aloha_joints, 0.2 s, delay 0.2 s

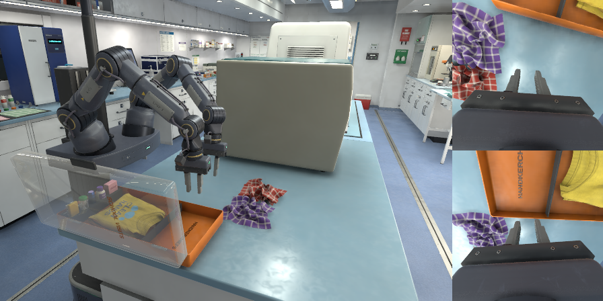R joints -3 52 -9 75 -14 53 89, 578 -218 116, 0 3 -100, -99 -13 -1, 30. L joints -28 68 -7 61 -4 55 -56, 570 -71 118, 0 -16 -99, -99 -13 2, 30. Torso joints 596. Base. Camera 1002 -989 579, -35 87 -34, 93 38 2
[-0.483, 1.188, -0.128, 1.067, -0.066, 0.967, -0.971, 0.27, -0.055, 0.909, -0.151, 1.312, -0.248, 0.925, 1.548, 0.27, 0.596, 0.000, 0.000, 0.000]

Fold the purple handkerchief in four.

[-0.483, 1.189, -0.129, 1.066, -0.066, 0.967, -0.970, 0.27, -0.055, 0.909, -0.151, 1.312, -0.248, 0.926, 1.547, 0.27, 0.596, 0.008, 0.005, 0.000]
